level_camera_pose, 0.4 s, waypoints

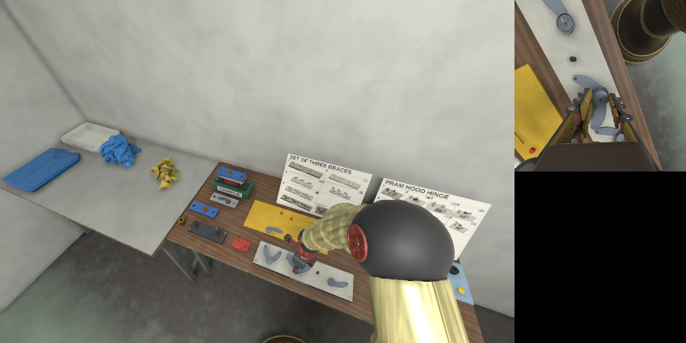R 178 909 279, 1 100 1, -66 1 -75, 31. Base. Camera 975, 0 73 68, 100 0 0
R545727320501600501434501425031 B500500500

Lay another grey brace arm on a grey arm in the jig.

R545728319500600500435501424000
